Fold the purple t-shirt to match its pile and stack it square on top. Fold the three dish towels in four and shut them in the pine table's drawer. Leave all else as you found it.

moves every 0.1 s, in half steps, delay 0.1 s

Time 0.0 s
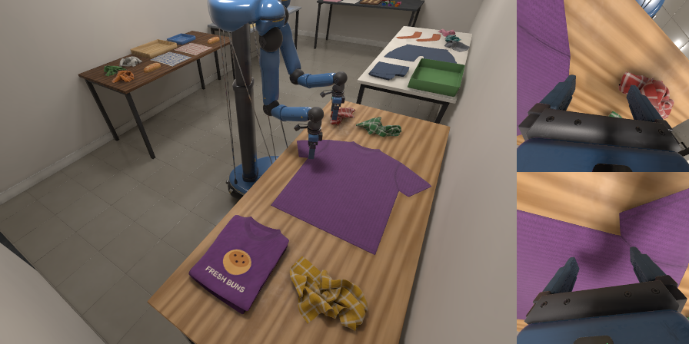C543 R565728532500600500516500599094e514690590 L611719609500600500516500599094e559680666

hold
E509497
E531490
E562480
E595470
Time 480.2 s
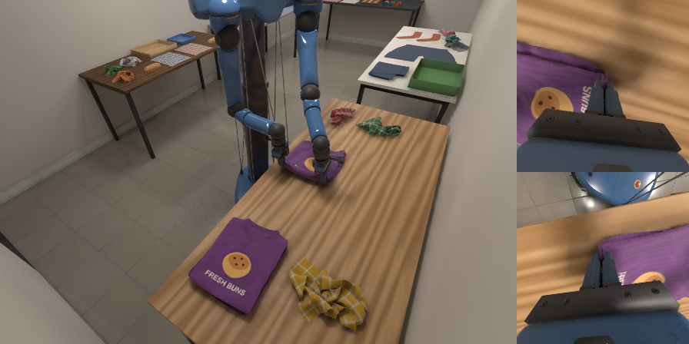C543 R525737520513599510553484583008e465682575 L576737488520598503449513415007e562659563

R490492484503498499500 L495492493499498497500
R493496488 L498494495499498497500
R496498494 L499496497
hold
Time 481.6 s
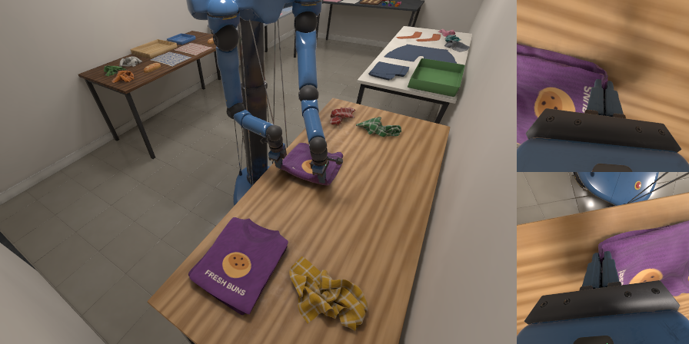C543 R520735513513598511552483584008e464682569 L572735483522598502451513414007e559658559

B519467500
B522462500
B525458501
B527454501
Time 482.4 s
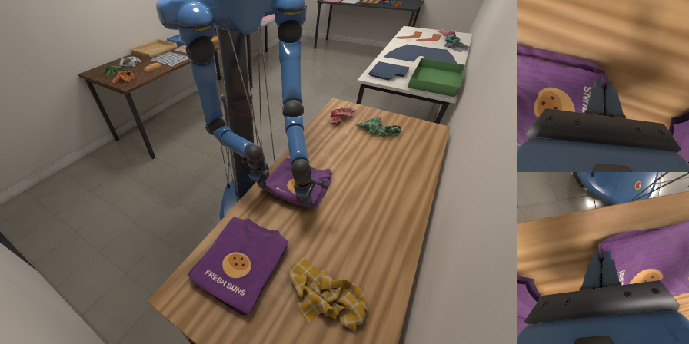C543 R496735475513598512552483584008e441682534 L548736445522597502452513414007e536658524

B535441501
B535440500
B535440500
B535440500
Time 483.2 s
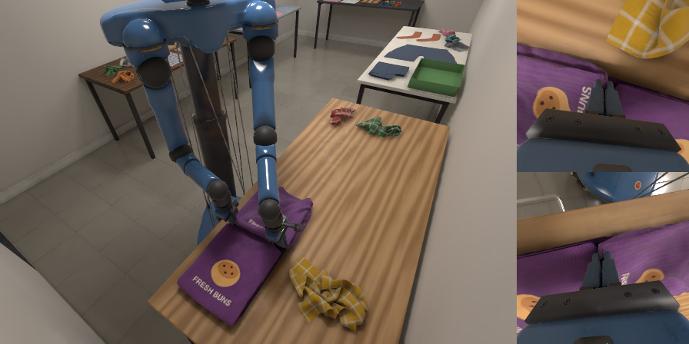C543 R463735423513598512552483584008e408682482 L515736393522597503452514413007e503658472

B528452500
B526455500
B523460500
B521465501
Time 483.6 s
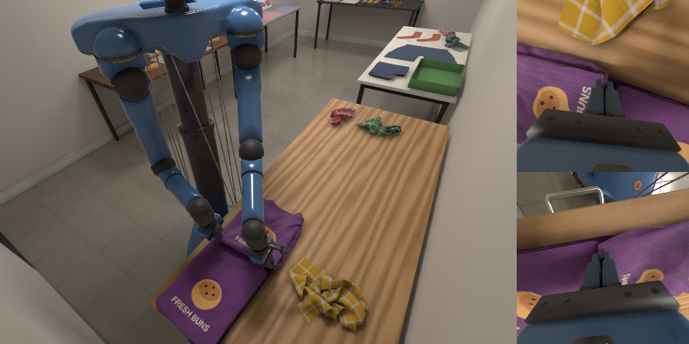C543 R448735401513598512552483584008e391682457 L500736371522597503452514413007e486658447

B518470500
B515475500
B511482500
B507488500
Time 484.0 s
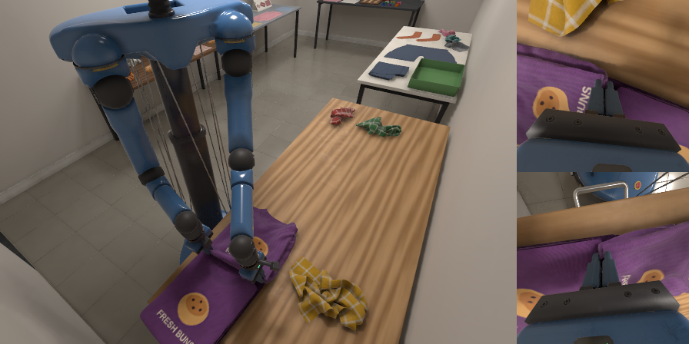C543 R442735390513598512552482584008e385682447 L494736360522597503452514413007e480658437

B503494500
hold
hold
hold
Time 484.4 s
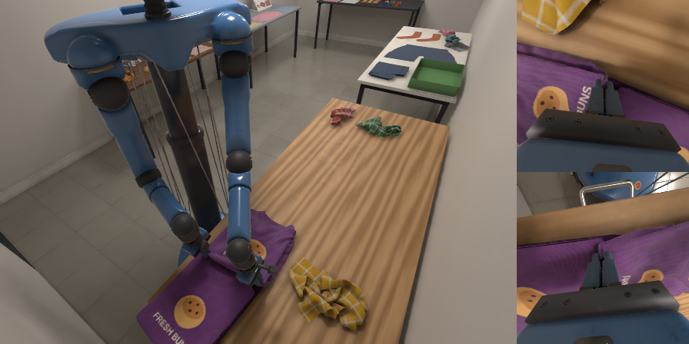C543 R440735388513598512552483584008e383682444 L493736359522597503452513413007e478658434

hold
hold
hold
hold
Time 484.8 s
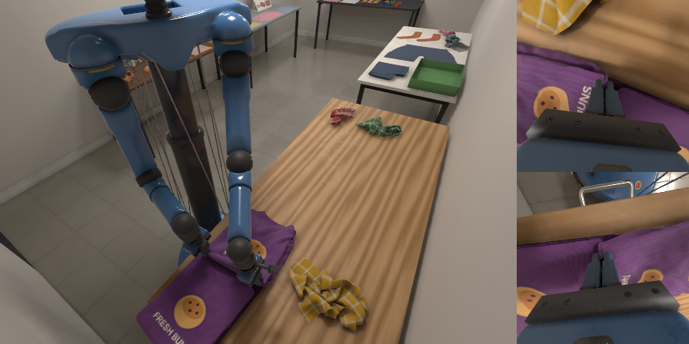C543 R440735388513598512552483584008e383682444 L493736358522597503452513413007e478658434

hold
R501494503 L501494503
R501490503497502501500 L501488503497502501500
R499486502 L501484503
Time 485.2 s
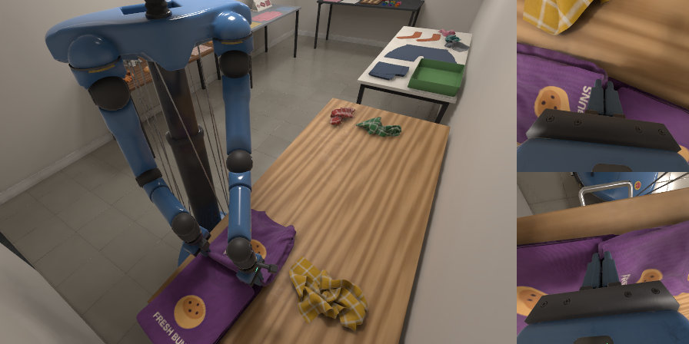C543 R440734389513598512552483584008e383682444 L493735359522597502452513413007e478658434

R499484502497502501500 L500482504497502501500
R501482503496502500500 L499480502496504500500
R500482504496502500500 L501480503497504501500
R499480506497504501500 L499480502497502501500
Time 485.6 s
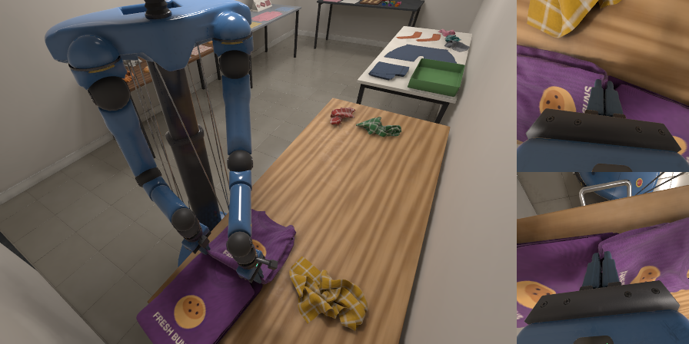C543 R441731389513599508554486583008e383682445 L493731359522598499449510414007e478661439

R500480504497504501500 L497482501497502501500
R501482503497502501500 L497482501497504501500
R500482504497502501500 L496480500496504500500
R500480504495504502500 L495480497495504502500
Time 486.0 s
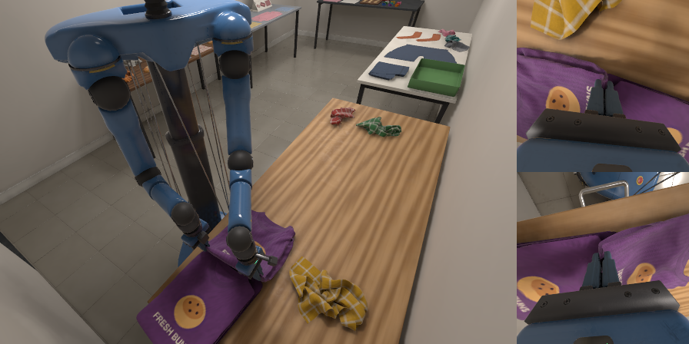C543 R441727390513599506556488582008e382682446 L492727359521598496447508415007e478663441

R498480504 L495482497
R497482505497502501500 L495482497497502501500
R498482504497504501500 L494482495496504500500
R498486504497502501500 L494486495
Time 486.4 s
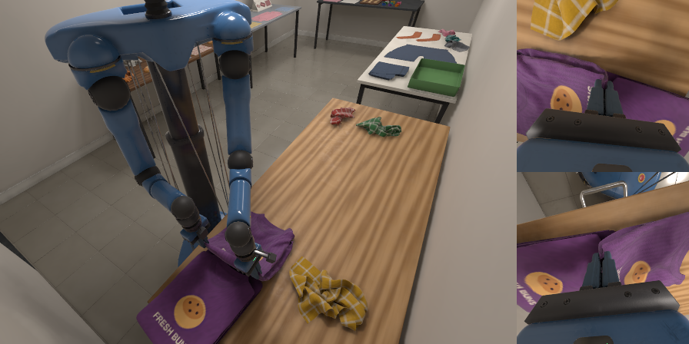C543 R440723391512599503558491581008e381682447 L491723359520598493445505416007e478665443

R499490502497500501500 L496490496
L497494496
L498496499499500502500
hold
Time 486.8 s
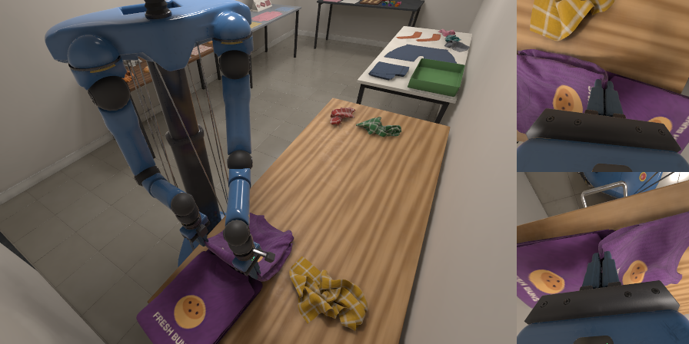C543 R440721391511599501558493581008e381682447 L490721358520598492445504417007e478665443

L502500501
hold
R499498502
hold
L499498502
R500500500
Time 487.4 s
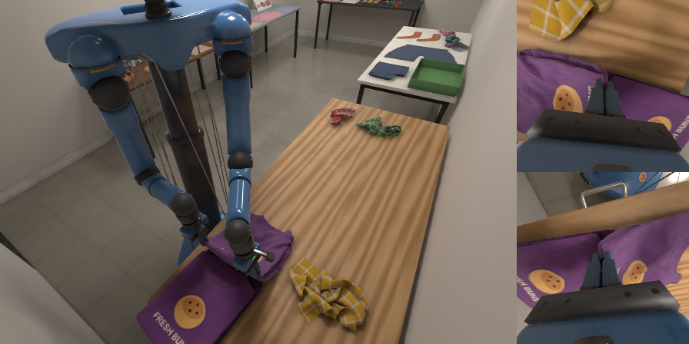C543 R440721391511599501558493581008e381682447 L490721358519598492445504417007e478665443

hold
hold
hold
L500500500
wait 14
B501498500
B505488500
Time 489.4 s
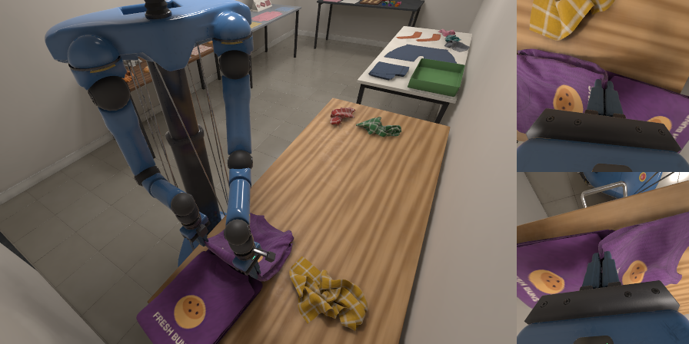C543 R440721391511599501558493581008e381682447 L490721358519598492445504417007e478665443

B510475500
B513468500
B511472499
B505486499
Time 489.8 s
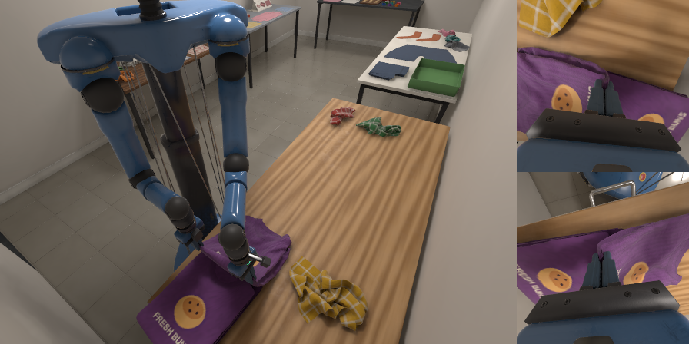C543 R433721383511599501558493581008e372682438 L483721350519598491445503417007e469665433

hold
hold
hold
hold
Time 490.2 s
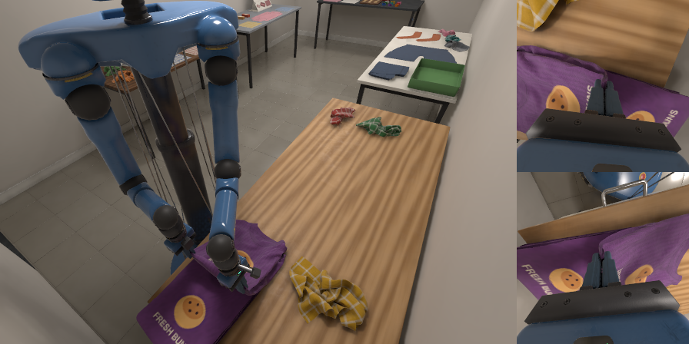C543 R430721380512599501558492581008e372682437 L480721347519598492444504417007e468665432

hold
hold
hold
hold
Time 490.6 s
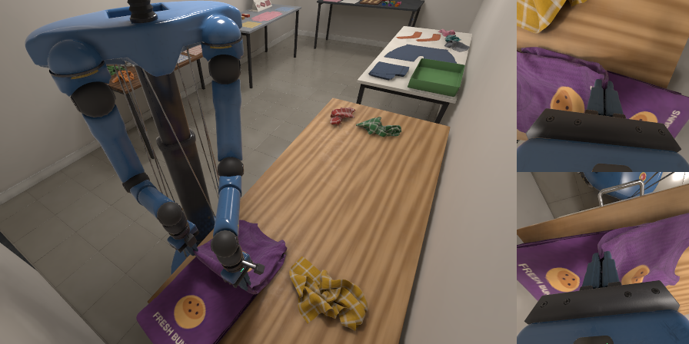C543 R431721381511599501558492581008e372682437 L481721347519598492444504417007e469665433

hold
B500500500
hold
hold
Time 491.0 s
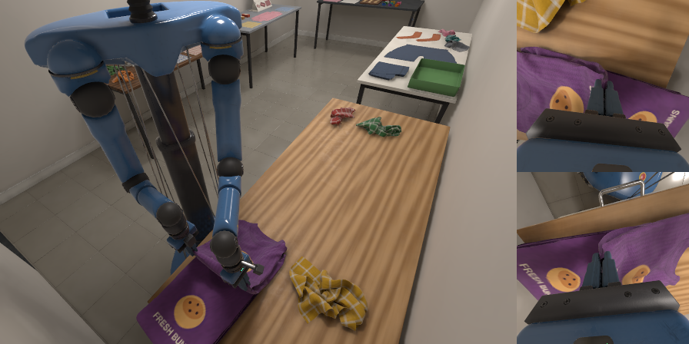C543 R431721382511599501558493581008e372682437 L482721348519598491444503417007e469665433

hold
hold
hold
hold
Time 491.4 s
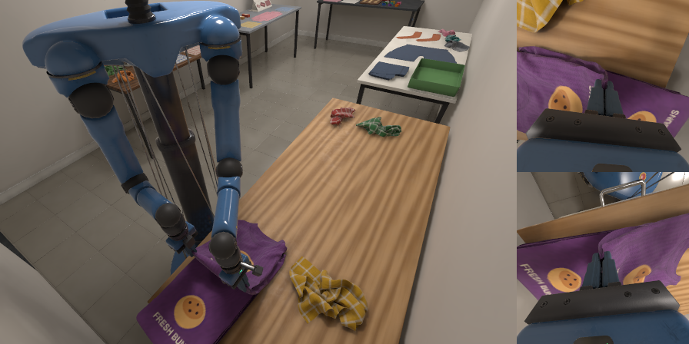C543 R431721381511599501558492581008e372682437 L481721347519598492444504417007e469665433

hold
hold
hold
B502497498
